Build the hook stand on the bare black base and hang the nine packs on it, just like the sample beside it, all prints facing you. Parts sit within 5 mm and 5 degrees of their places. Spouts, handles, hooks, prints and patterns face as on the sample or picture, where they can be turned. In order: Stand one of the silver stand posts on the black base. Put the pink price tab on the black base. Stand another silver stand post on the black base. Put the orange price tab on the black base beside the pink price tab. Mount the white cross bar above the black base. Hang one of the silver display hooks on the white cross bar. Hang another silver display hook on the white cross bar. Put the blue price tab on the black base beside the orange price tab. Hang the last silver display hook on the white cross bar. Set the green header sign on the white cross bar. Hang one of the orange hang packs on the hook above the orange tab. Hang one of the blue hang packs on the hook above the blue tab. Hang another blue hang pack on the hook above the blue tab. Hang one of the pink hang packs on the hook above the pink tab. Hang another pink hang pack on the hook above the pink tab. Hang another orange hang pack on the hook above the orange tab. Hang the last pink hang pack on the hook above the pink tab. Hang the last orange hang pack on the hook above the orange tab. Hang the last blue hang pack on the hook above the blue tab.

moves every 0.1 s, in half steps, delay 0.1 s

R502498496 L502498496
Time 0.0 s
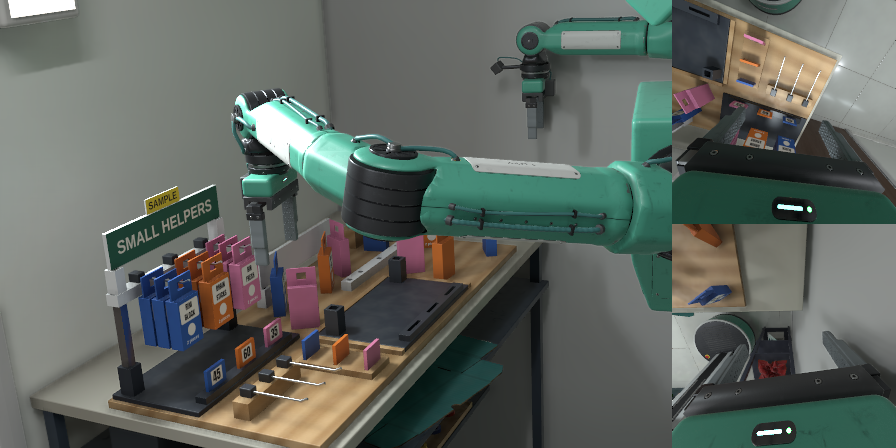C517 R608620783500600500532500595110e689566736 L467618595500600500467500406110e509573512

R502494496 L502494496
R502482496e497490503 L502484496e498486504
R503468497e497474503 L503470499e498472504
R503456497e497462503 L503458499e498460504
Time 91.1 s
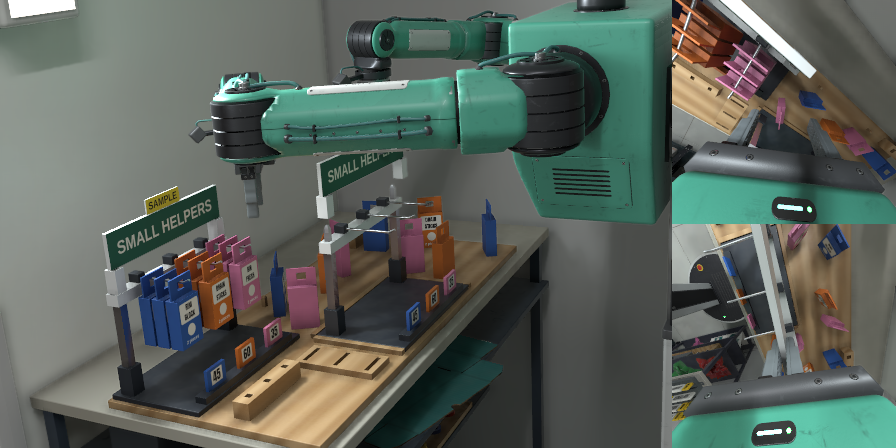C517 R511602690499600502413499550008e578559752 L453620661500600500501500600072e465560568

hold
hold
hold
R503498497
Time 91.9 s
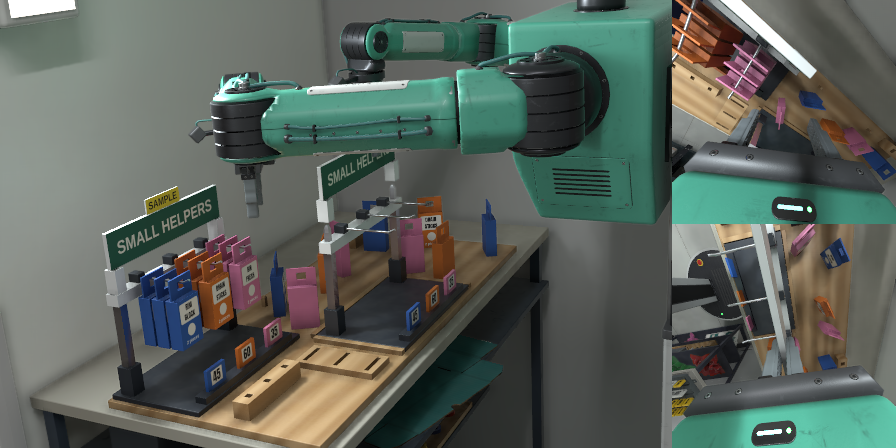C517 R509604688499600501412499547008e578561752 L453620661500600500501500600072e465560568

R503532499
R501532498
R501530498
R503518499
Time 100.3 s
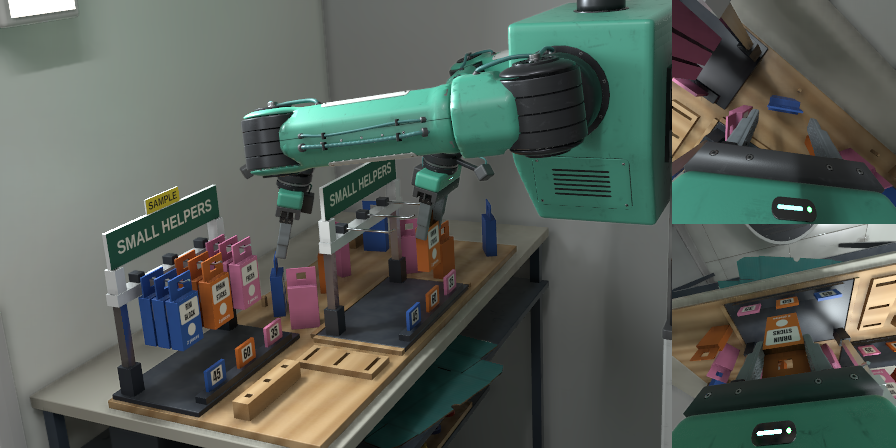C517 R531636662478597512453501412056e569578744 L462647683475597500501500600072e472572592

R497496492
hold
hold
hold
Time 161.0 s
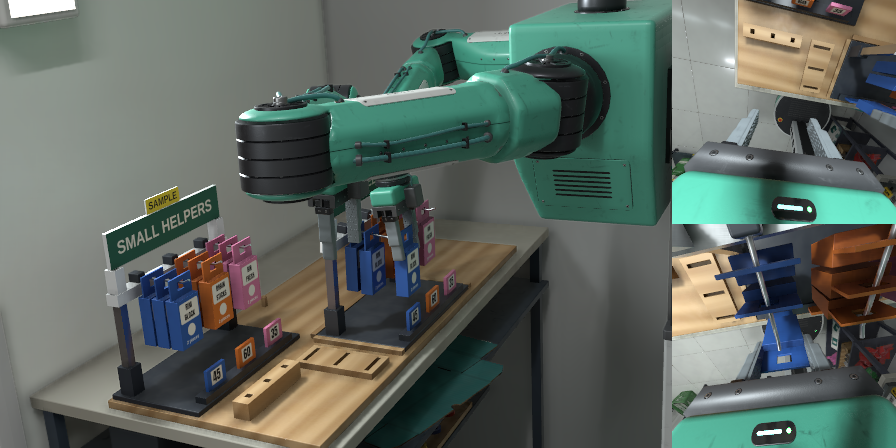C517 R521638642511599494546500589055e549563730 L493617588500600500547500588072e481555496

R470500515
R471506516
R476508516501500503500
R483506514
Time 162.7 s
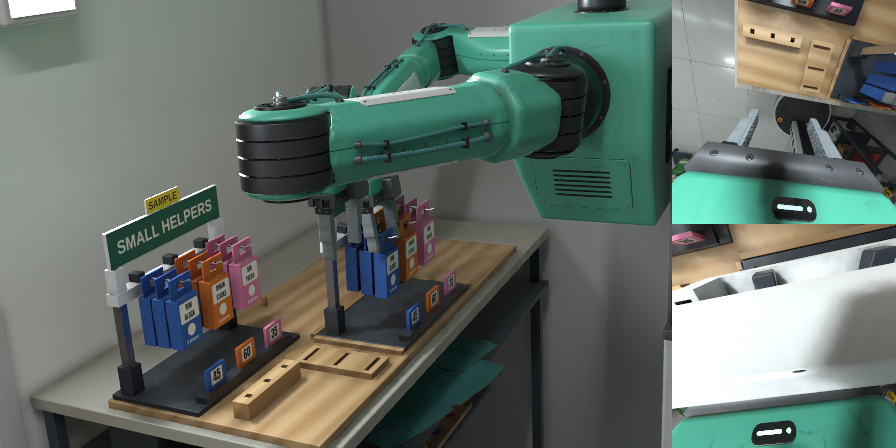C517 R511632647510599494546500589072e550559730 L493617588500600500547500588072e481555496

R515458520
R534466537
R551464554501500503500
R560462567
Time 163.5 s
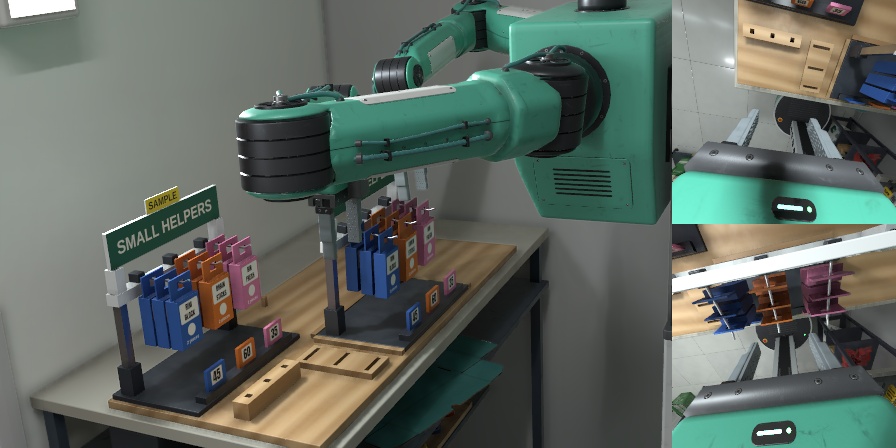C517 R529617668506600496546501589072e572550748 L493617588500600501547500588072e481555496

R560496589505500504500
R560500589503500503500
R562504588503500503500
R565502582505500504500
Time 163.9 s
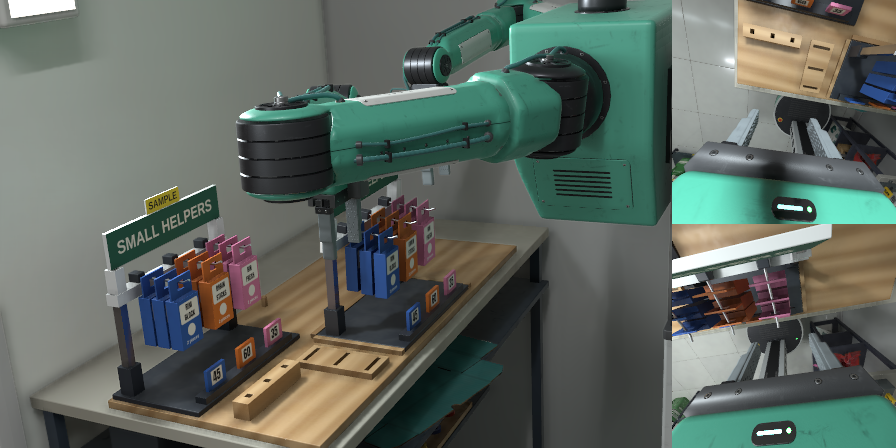C517 R541616687503600498546500589072e596550758 L493617588500600500547500588072e481555496

R564500575504500506500e622506515
R556496563
R543496547503500503500
R526498526
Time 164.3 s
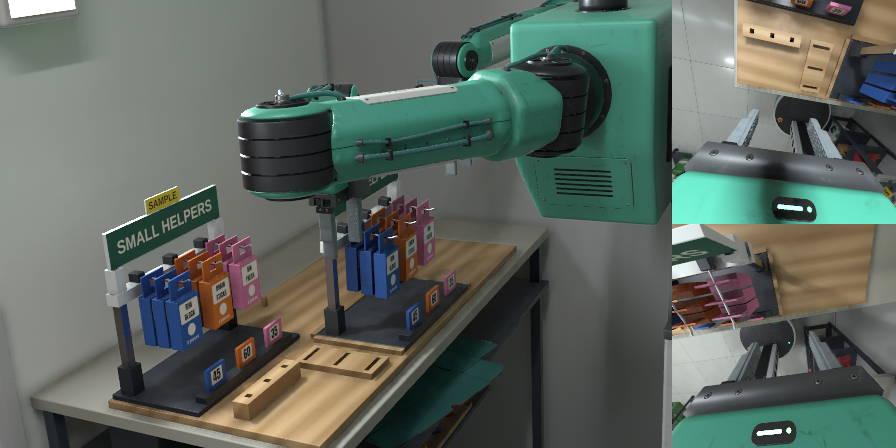C517 R555617703499600500546501589072e627552762 L493617588500600500547500588072e481555496

R511498509
hold
hold
hold
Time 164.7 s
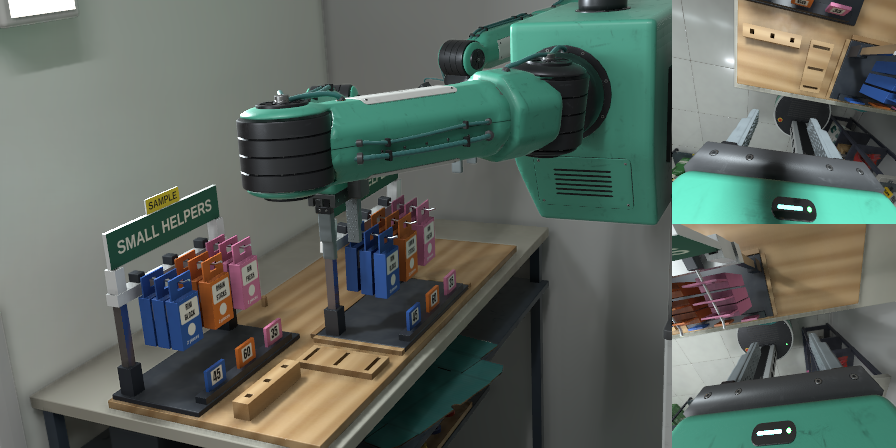C517 R556616705499600501546500589072e630553762 L493617588500600500547500588072e481555496

hold
hold
hold
hold
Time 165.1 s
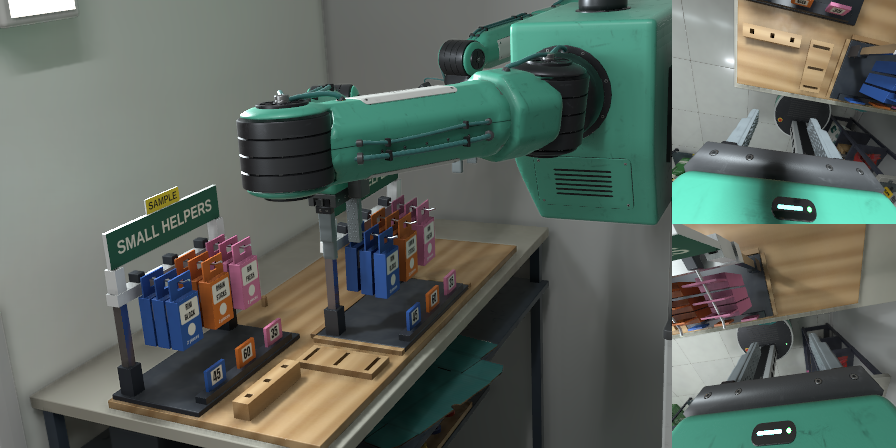C517 R556616705499600501546500589072e630553762 L493617588500600500547500588072e481555496

hold
hold
hold
hold
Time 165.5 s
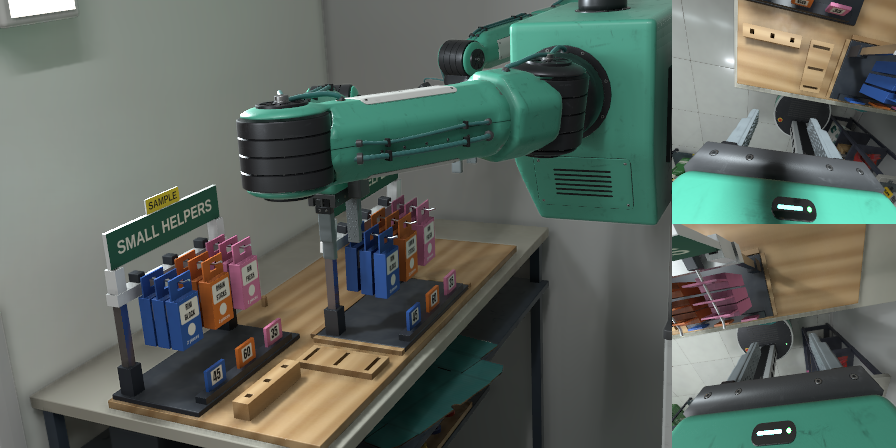C517 R556616705499600501546500589072e630553762 L493617588500600500547500588072e481555496

hold
hold
hold
hold
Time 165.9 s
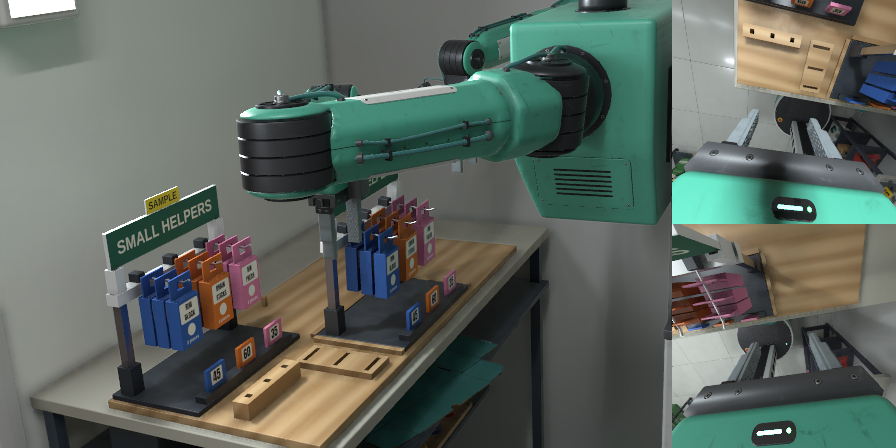C517 R556616705499600501546500589072e630553762 L493617588500600500547500588072e481555496

done
